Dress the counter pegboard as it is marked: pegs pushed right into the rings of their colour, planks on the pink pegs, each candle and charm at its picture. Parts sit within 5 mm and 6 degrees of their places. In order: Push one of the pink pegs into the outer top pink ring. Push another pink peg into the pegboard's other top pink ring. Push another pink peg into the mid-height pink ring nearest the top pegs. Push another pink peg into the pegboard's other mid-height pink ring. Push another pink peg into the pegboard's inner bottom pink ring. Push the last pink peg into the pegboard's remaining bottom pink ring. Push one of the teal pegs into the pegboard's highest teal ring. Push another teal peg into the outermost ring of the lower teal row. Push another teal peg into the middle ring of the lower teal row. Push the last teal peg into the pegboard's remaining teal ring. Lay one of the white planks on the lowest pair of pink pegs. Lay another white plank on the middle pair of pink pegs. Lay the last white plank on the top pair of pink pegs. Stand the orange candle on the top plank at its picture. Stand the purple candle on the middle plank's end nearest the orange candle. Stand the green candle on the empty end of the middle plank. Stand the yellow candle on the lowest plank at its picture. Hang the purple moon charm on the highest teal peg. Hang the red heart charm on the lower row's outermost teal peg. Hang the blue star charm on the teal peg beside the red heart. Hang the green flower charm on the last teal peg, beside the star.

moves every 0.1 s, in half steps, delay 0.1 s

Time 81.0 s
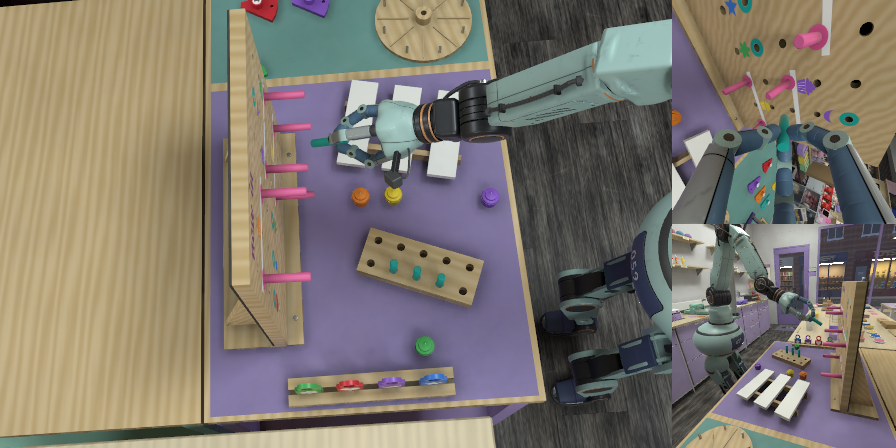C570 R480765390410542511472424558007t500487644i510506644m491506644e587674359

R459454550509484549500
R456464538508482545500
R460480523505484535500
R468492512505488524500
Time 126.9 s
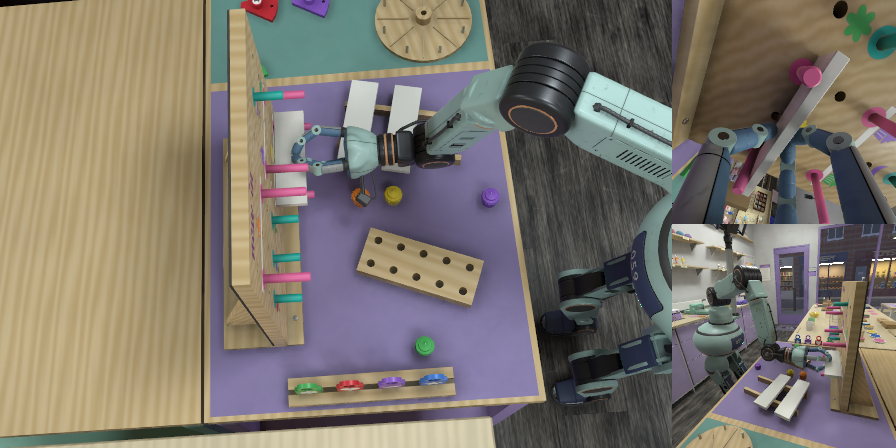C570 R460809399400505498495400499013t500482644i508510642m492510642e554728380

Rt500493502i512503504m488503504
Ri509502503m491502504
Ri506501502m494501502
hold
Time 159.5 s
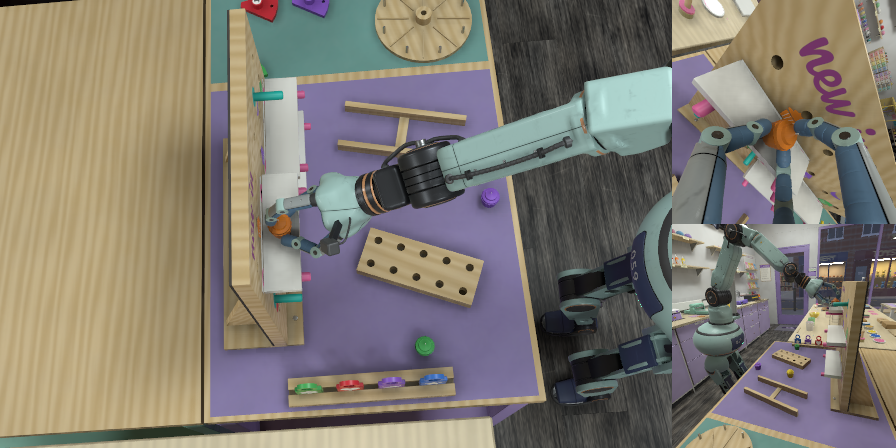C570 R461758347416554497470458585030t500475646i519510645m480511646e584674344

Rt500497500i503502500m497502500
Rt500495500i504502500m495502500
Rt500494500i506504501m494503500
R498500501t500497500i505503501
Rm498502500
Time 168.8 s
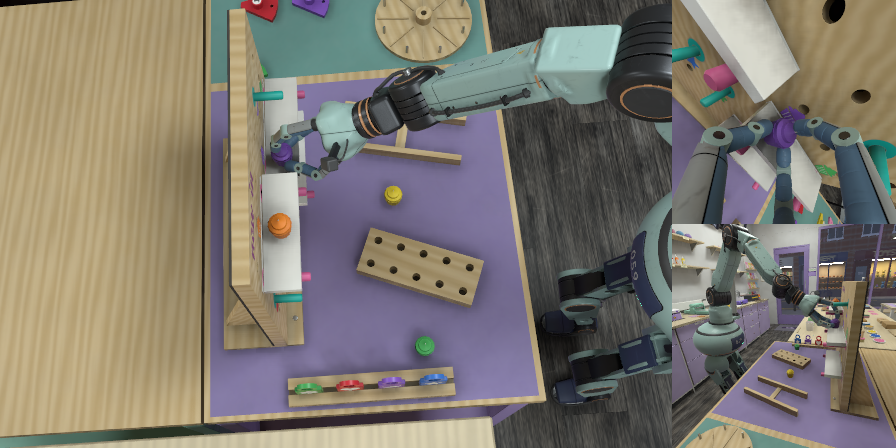C570 R460772384416554497470457585028t500477646i519510645m480511646e575684361

hold
hold
Rt500506498i495496498m505496498
Rt500502499i498499499m502499499
Rt500499500i501500500m499501500
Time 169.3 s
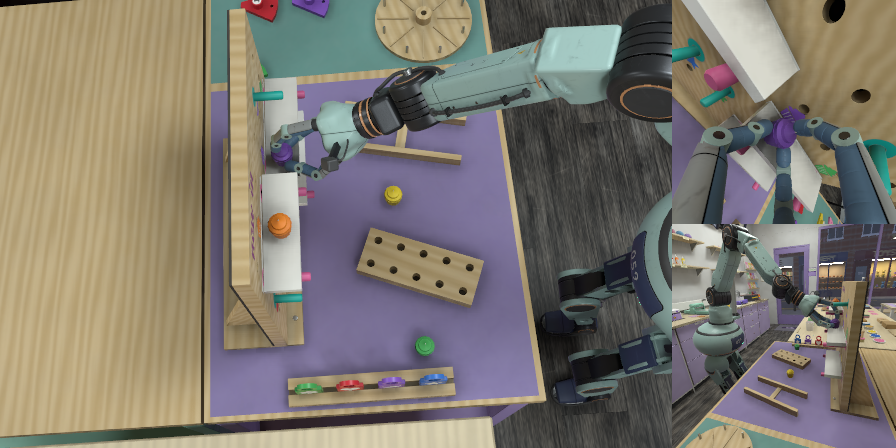C570 R460772384416553497470457585029t500477646i519510645m480511646e575684361

Rt500497500i503501500m497501500
Rt500495500i505502500m496502500
Rt500493500i507504500m494503500
Rt500495500i506504501
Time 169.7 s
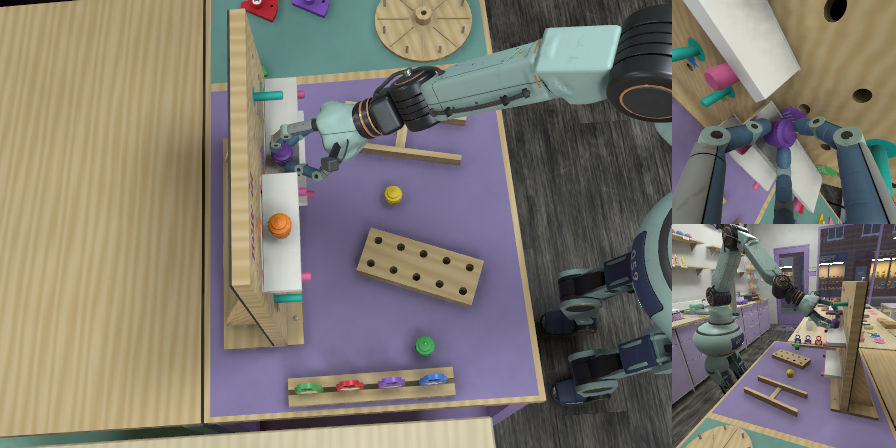C570 R460772384416554497470457585036t500473646i522512645m477513646e575684361

hold
hold
hold
R523496503
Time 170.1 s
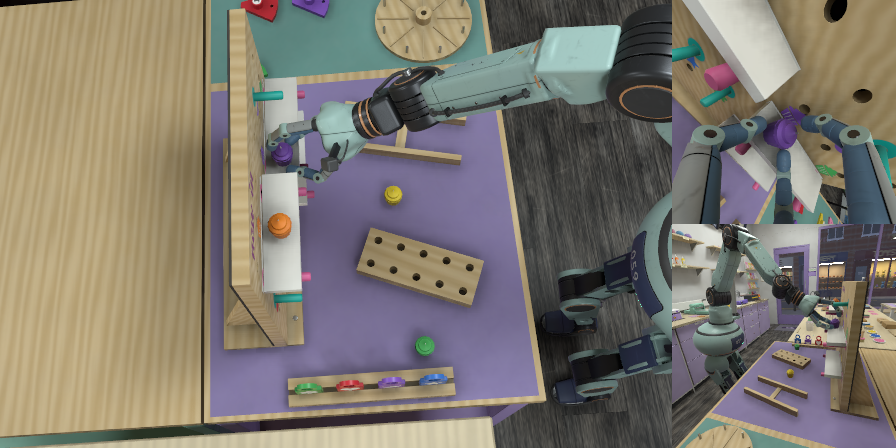C570 R460772384416554497470457585045t500469646i527515646m473515646e575684361

R549494502500498500500t500499500i501501500m499501500
R570498494500492500500
R577510480501484497500
R571532454502474495500
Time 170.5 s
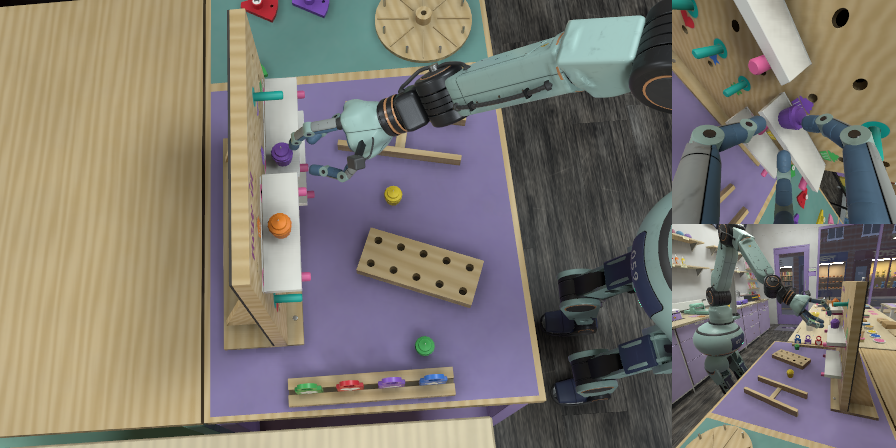C570 R473772382416554492465457583047t500468646i528516646m472516646e582678361

R562556434501468493500
R559568422501468493500
R556568421502470495500
R560568424502472495500
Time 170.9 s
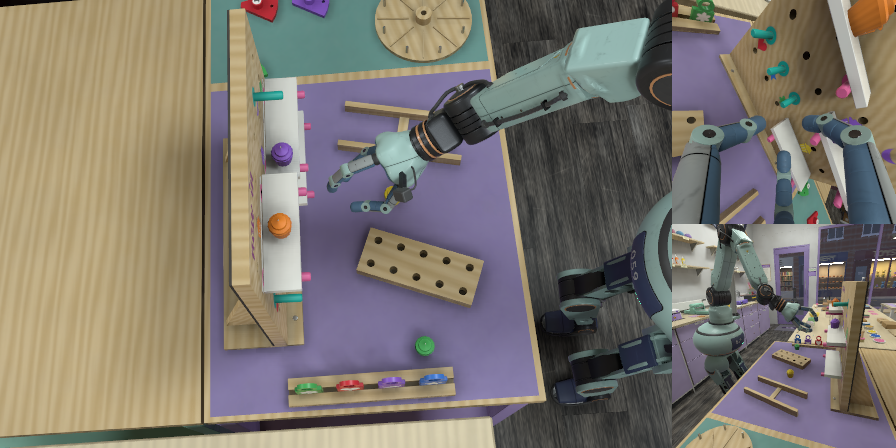C570 R487785366422558475445457572048t500468646i528516646m472516646e581679360

R564570424502474495500
R565568426502474495500
R568566429502474495500
R570566432500476496500
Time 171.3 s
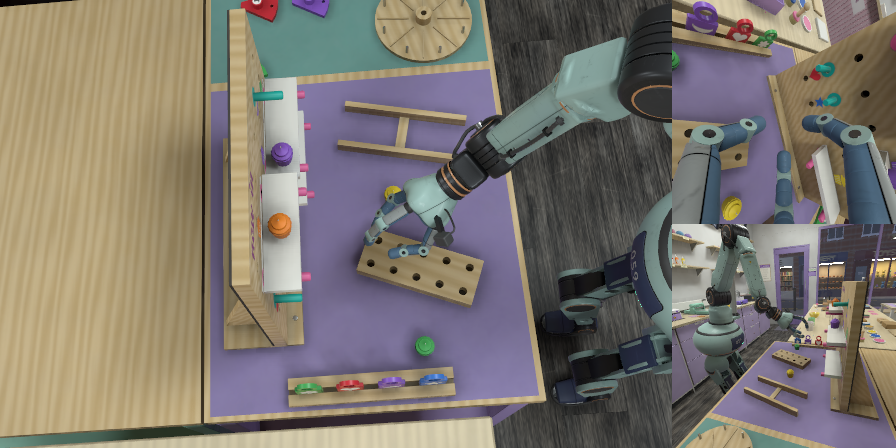C570 R499799351429560464433458561048t500468646i528516646m472516646e577681360

R573566433500476496500
R573566433502476495500
R571566434502478495500
R561564437500478496500
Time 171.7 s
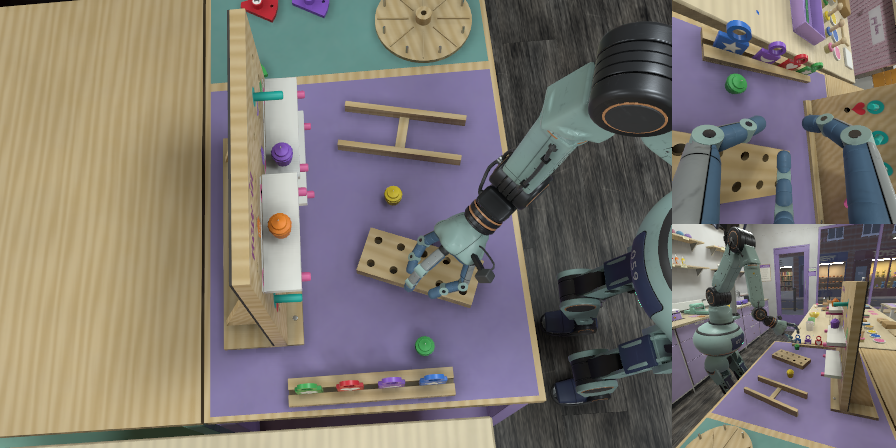C570 R515813336438563453422459548048t500468646i528516646m472516646e570688358

R550562442500480496500
R529552453501484497500
R509538467501488497500
R498522481
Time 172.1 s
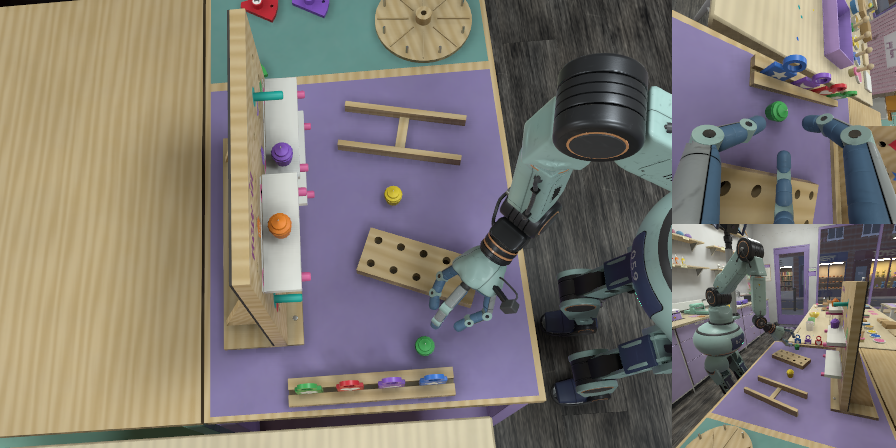C570 R524825324447565446415461537048t500468646i528516646m472516646e561697355

R497510493
R499504498500498500500
hold
hold
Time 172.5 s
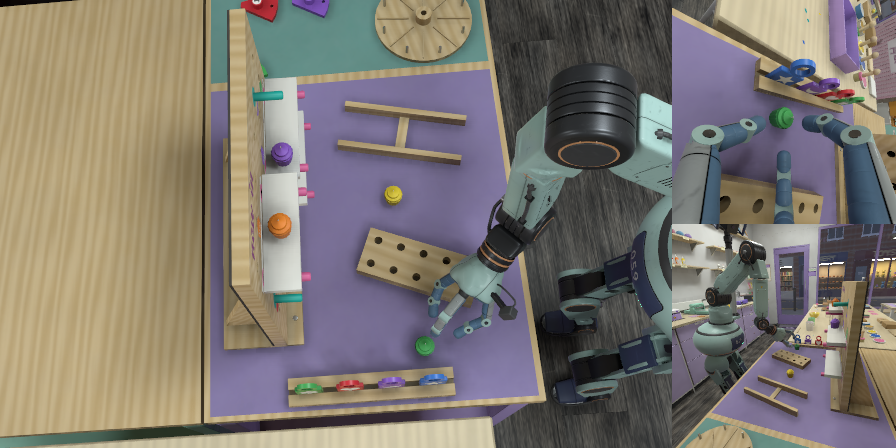C570 R524828323448565444414461534048t500468646i528516646m472516646e559700354

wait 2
R490510492
R482522484
R479530479
R478530477
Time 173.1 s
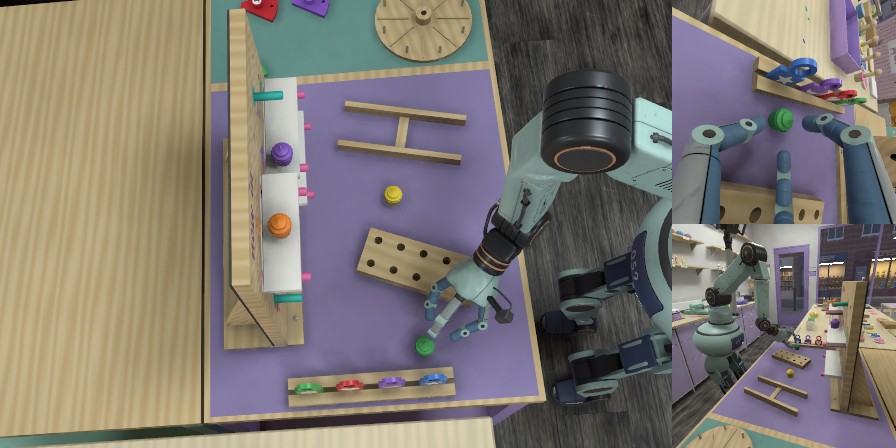C570 R521831320448565444414462534048t500468646i528516646m472516646e556704352

R481528478
R482524480
R488514488
hold
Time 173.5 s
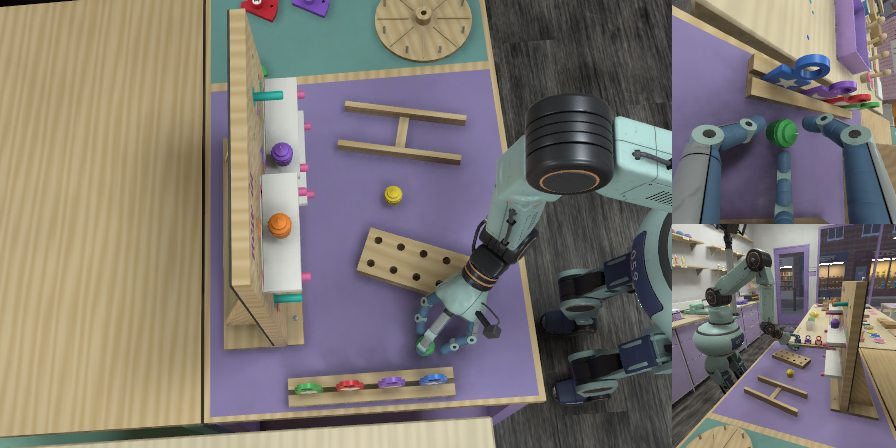C570 R517836316448565444414462534048t500468646i528516646m472516646e553709349

hold
Rt500505500i495497500m505498500
Rt500511500i490494500m510495500
Ri490494500m510494500
Rt500501500i498499500m501499500
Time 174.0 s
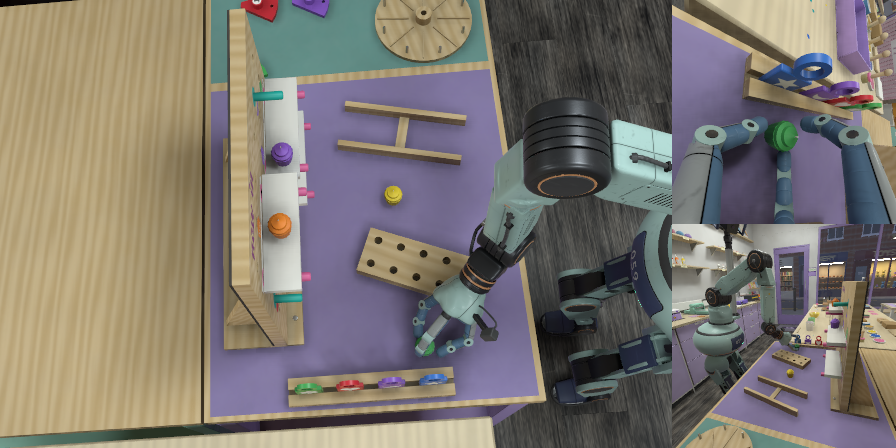C570 R517837316448565444414461534040t500473646i524514647m476514646e553709348

Rt500503499i495497498m505497498
Rt500506497i491495495m509495495
Rt500509497i489494495m512493495
Rt500509497i489494495m512493495
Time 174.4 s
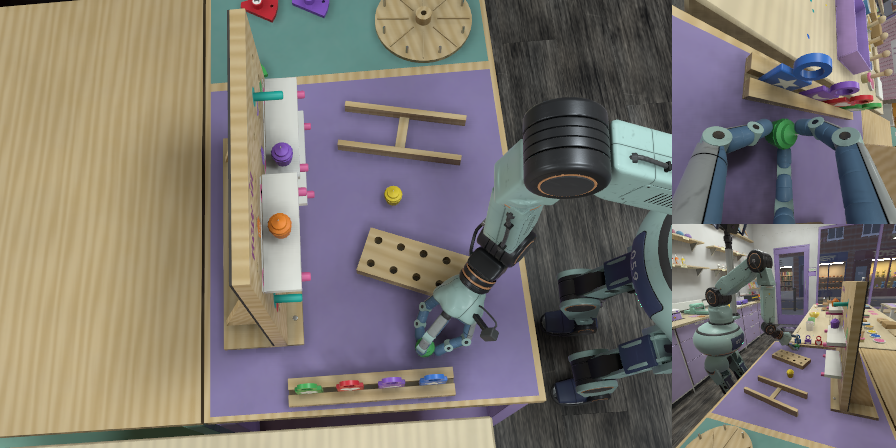C570 R517837316448565444414461534029t500477646i519510646m480511646e553709348

hold
Ri489494495
hold
R500496500t500509496i488494495m512493494
R498476505
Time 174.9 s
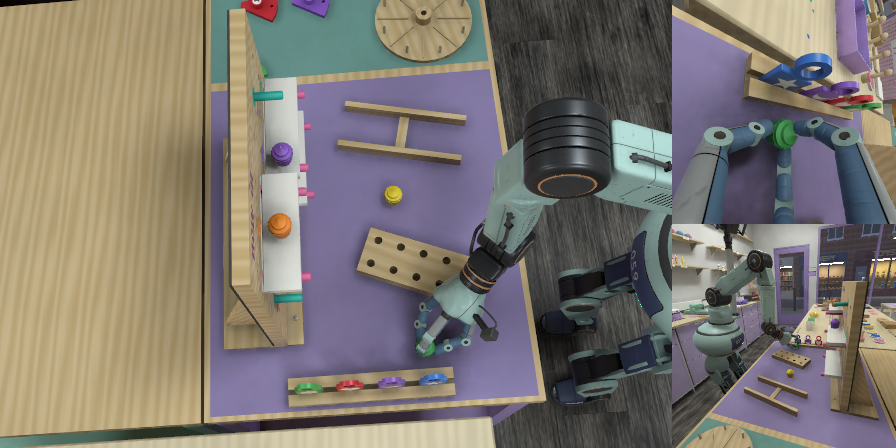C570 R517837316448565444414461534028t500478646i519510645m481511646e553709348

R496454515500502500500
R488436541500506500500
R477428570500510500500
R471428590500510500500
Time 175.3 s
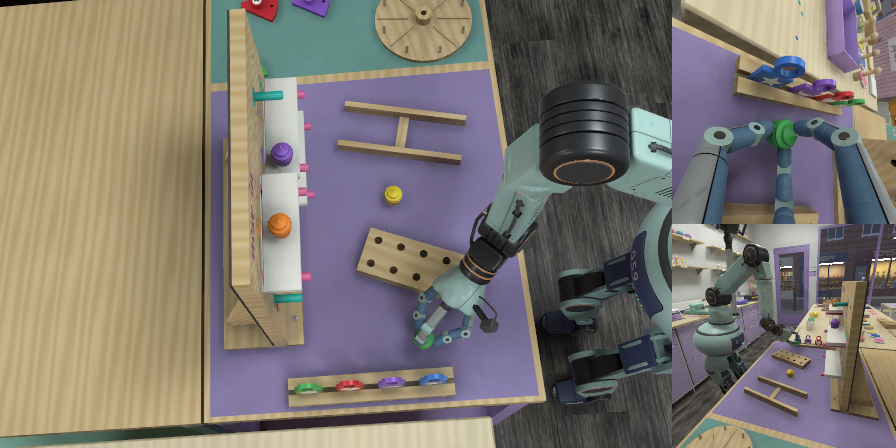C570 R515828320447565446415461536028t500478646i518510646m481511646e558701351

R468430603500510500500
R466434608500510500500
R463436610500510500500
R463438610500508500500
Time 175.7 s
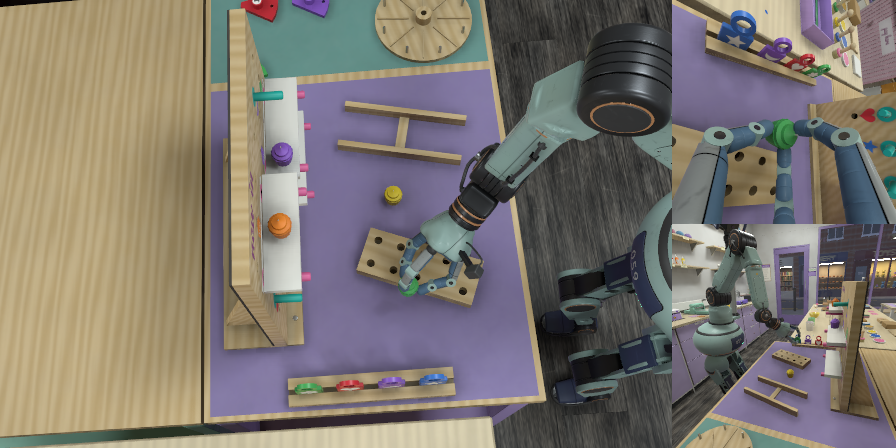C570 R508811345443565450419462543028t500478646i518510646m481511646e571688364

R461440611500508500500
R462444608500510500500
R460444609501510502500
R458442610501510502500
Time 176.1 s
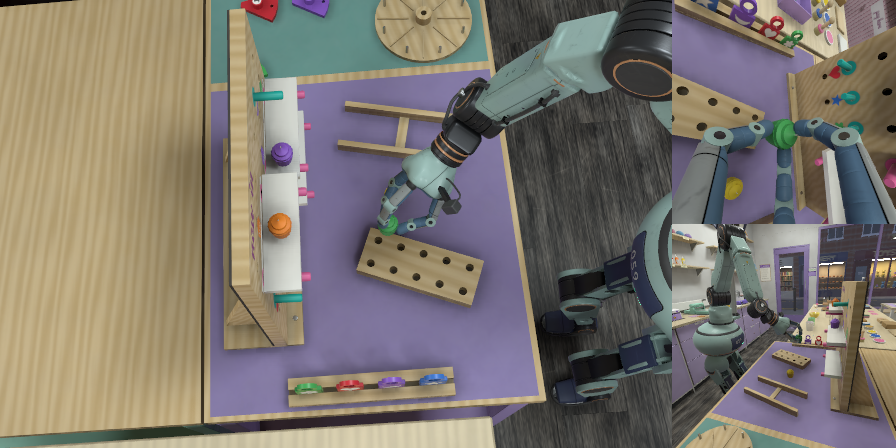C570 R501799366440565453421462548028t500478646i518510646m481511646e576685370

R457446608500510500500
R455446609500510500500
R455448607500510500500
R451448609500512500500
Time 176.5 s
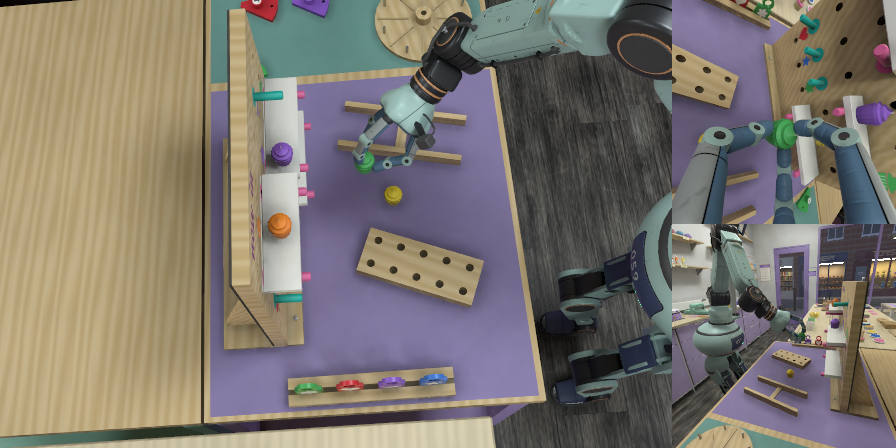C570 R491787390437565458425462553028t500478646i518510646m481511646e579686377

R447448606501512502500
R445452596501512502500
R443456586501512502500
R445466556501510502500
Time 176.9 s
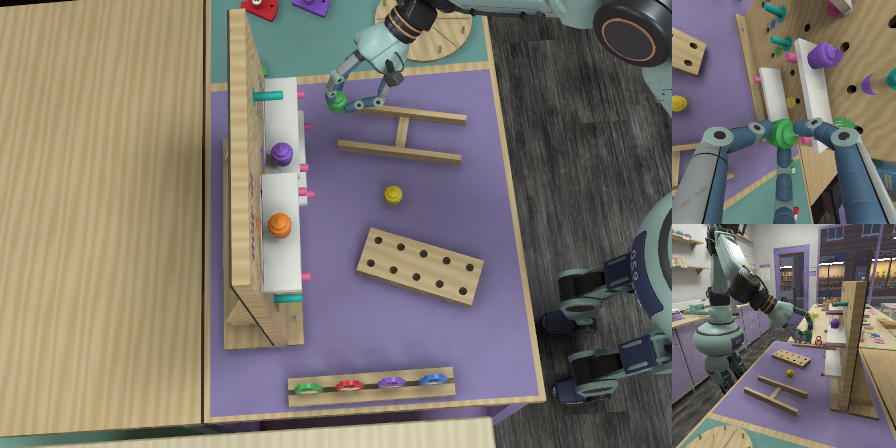C570 R479774416433565463430462560028t500478646i518510646m481511646e577695387

R453480528501508502500
R470490507
R486496498
hold
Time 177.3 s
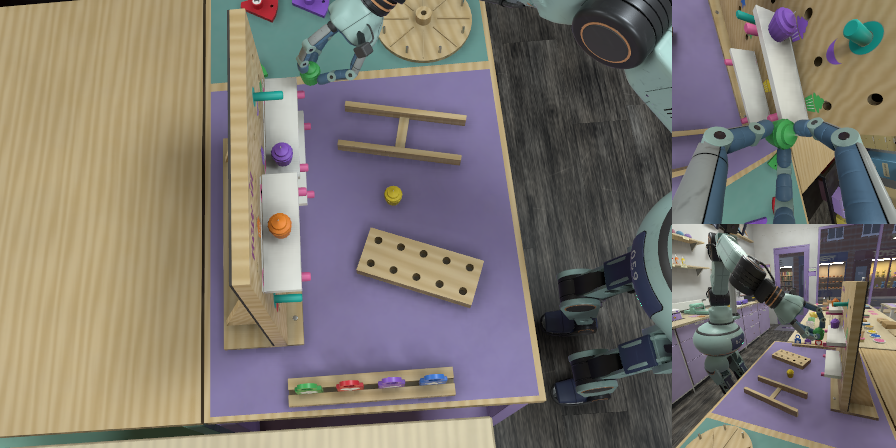C570 R471770422432565466432461563028t500478646i518510646m481511646e574699389

hold
hold
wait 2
R486502493
R471502485
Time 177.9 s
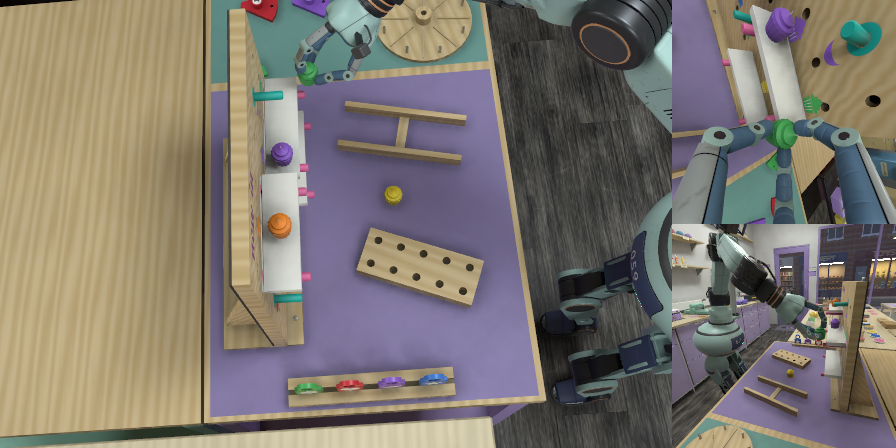C570 R470770421431565467433461563028t500478646i518510646m481511646e573700388

R460502481
R459502479
R462506480
R468506484
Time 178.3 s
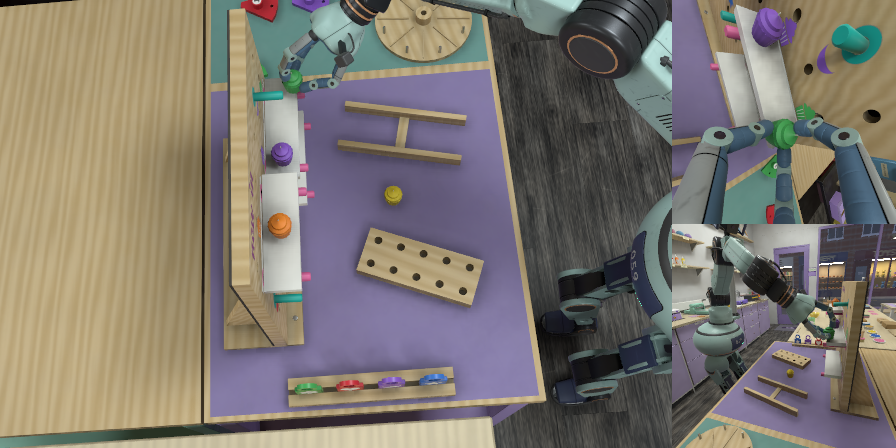C570 R462771417432565467433461563028t500478646i518510646m481511646e570703387

R481506491
hold
hold
R500502500
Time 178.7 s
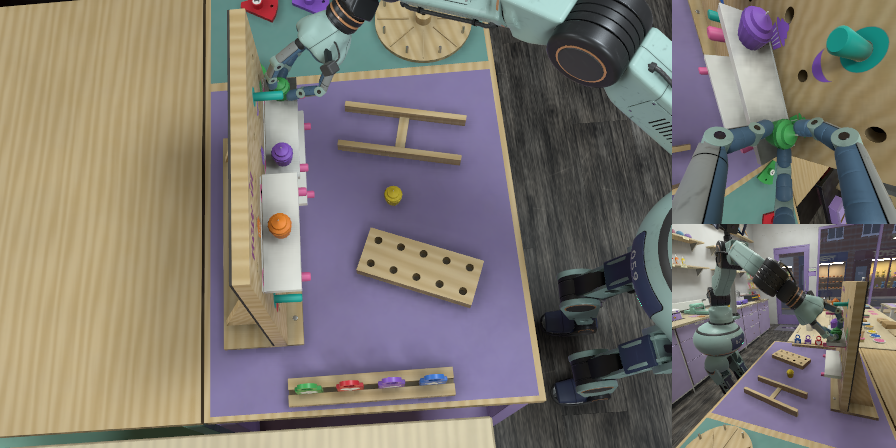C570 R458772415431565467433461563028t500478646i518510646m481511646e567706387

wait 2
Rt500507497i492495496m509494496
Rt500502499i497498499m503498499
Rt500499500i501501500m499501500
Rt500497500i502502500m497502500
Rt500495500i504503500m496502500
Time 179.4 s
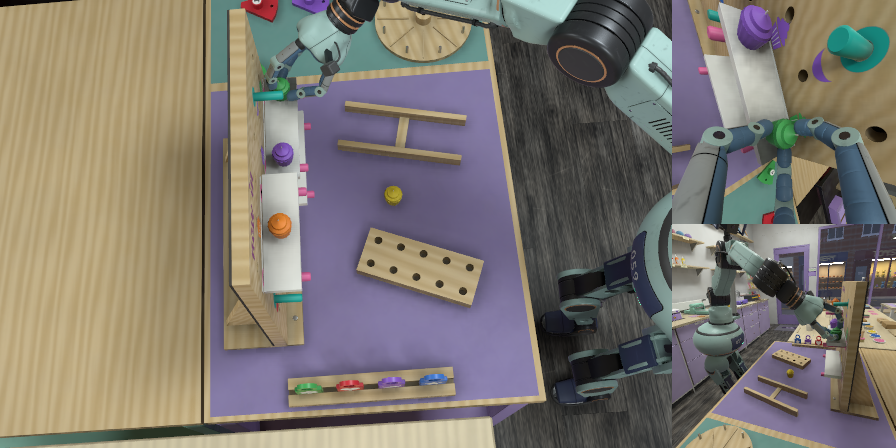C570 R458772415431565467433461563030t500477646i520511646m480512646e567706387

Rt500492500i507504500m494503500
Rt500495501
Rt500497501i504502501
hold
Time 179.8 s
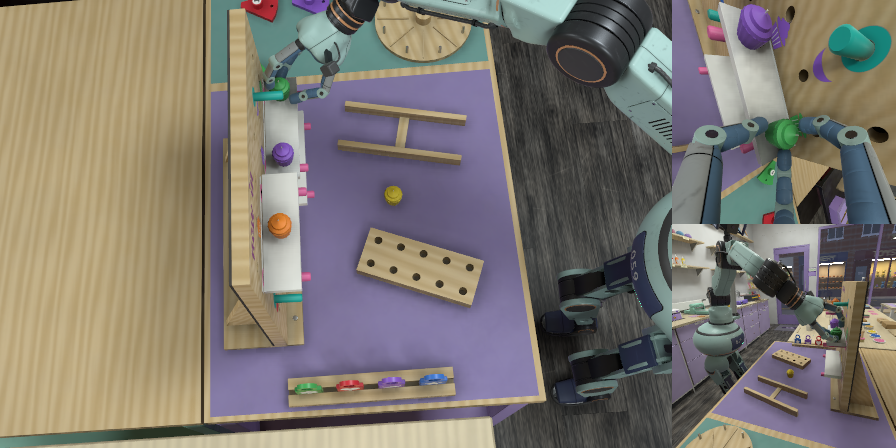C570 R458772415431565467433461563043t500470646i525514646m475515646e567707387

hold
R520490510
R542484520500502500500t500499500i501501500m499500501
R563490522499506503500
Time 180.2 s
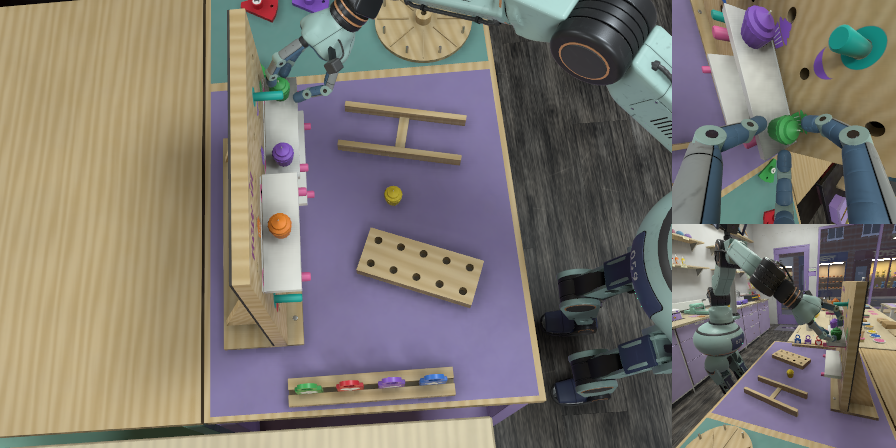C570 R462770417431565467433461563046t500469647i527515647m474516646e570703387

R577508513499510507500
R576542489498516510500
R573574466496518511500
R570590452496516511500
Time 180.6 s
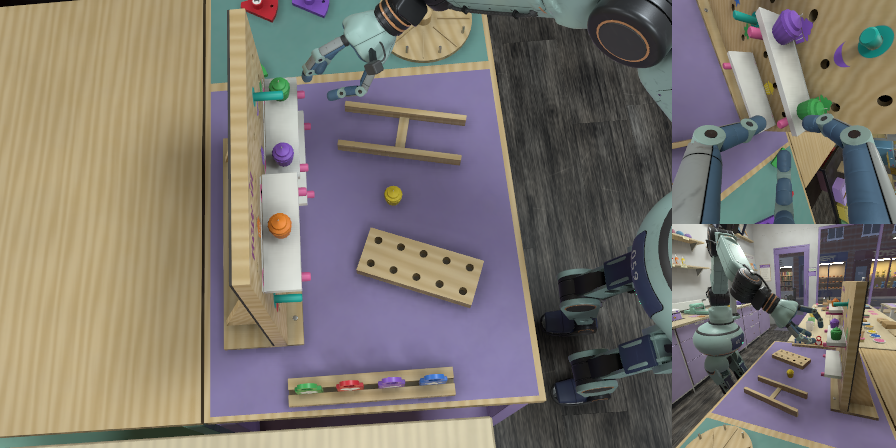C570 R476776417425560473442458570048t500468647i528516647m473516647e577693385

R572592451498516510500
R572588451498514510500
R575586452497514508500
R577586456497514508500
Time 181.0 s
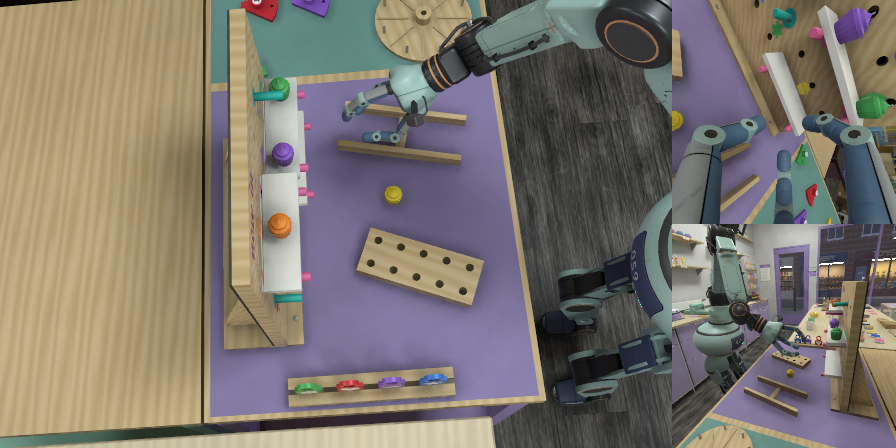C570 R492795407417553481454455577048t500468647i528516647m473516647e578691383

R579584457498512510500
R578582459498512510500
R578584459499512507500
R570582461499512507500
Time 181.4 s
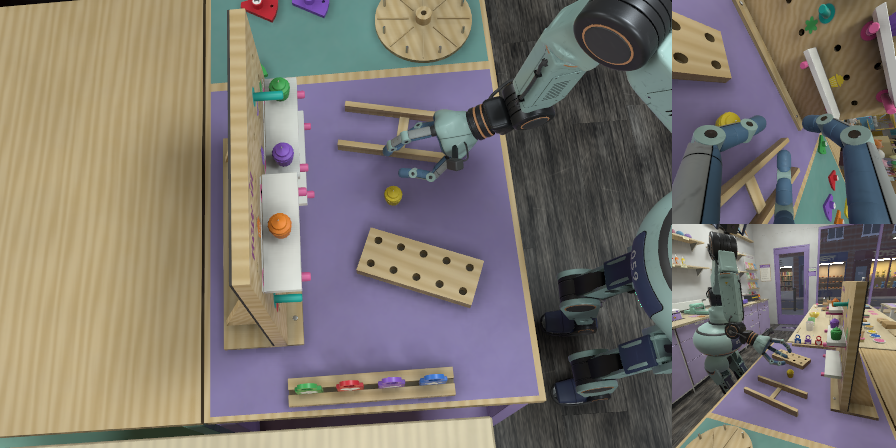C570 R511816396412546490466454582048t500468647i528516647m473516647e572702389

R557574465497512508500
R528562476497510508500
R502546486498508505500
R490526493
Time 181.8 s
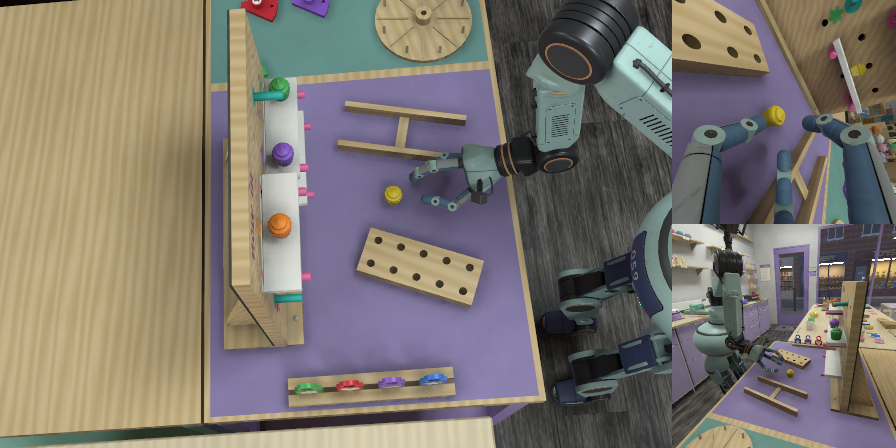C570 R518829391409542496475453585048t500468647i528516647m473516647e567715393

R492508497
R497502499
hold
hold
hold
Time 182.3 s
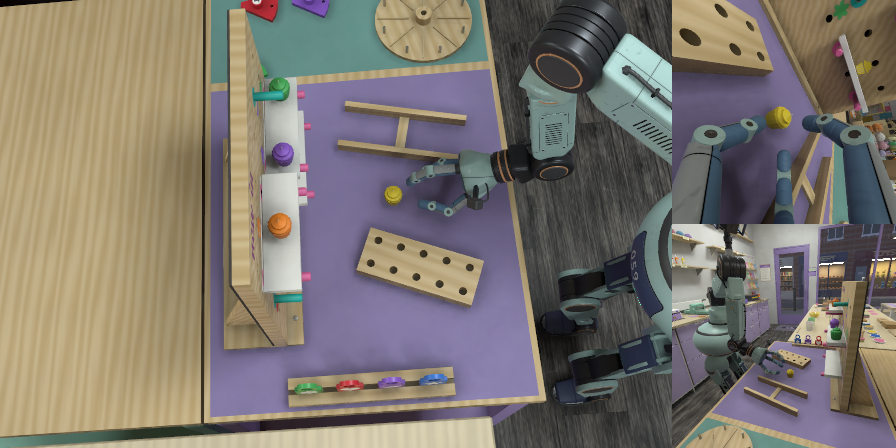C570 R517831391409541497476454585048t500468647i528516647m473516647e564719392

hold
R487508500
R472516497
R463522497
R463522497
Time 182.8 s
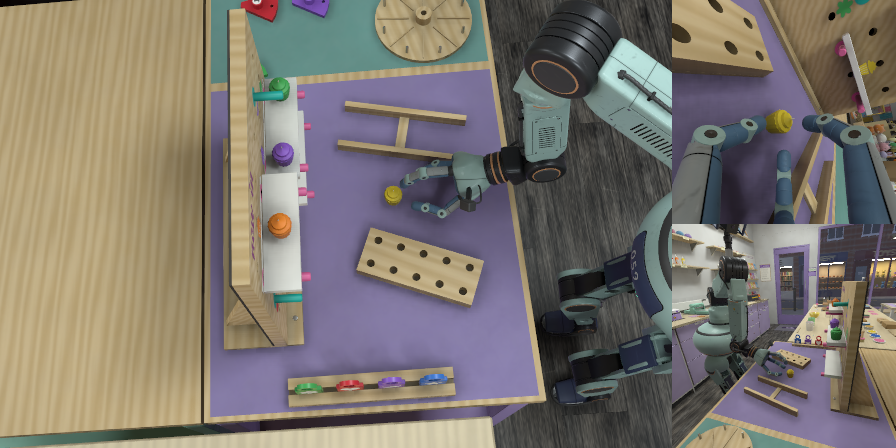C570 R512834390409541497476453585048t500468647i528516647m473516647e562722390

R465520496501500502500
R470514496
R482508499
hold
